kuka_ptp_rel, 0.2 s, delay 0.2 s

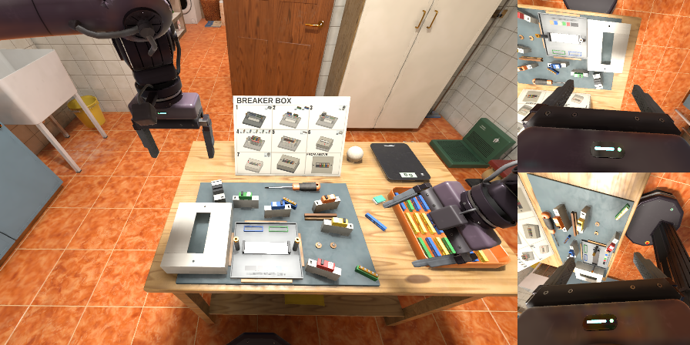R joints 74 102 -62 133 -74 26 22, 344 -297 244, 15 42 -90, -94 -23 -26, 110. L joints 137 32 -118 100 -84 37 150, 472 165 345, 0 0 -100, 0 100 0, 110. Torso joints 752. Base. Camera 133 -1 651, 67 1 -74, 1 -100 0

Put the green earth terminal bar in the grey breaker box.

R: PTP_REL {A1 2.54, A2 -3.22, A3 -2.65, A4 0.26, A5 -0.79, A6 -0.29, A7 -12.90}
L: PTP_REL {A1 0.23, A2 -0.12, A3 0.03, A4 -0.20, A5 -0.24, A6 0.26, A7 -0.20}
SET_torso({t1 -2.2})
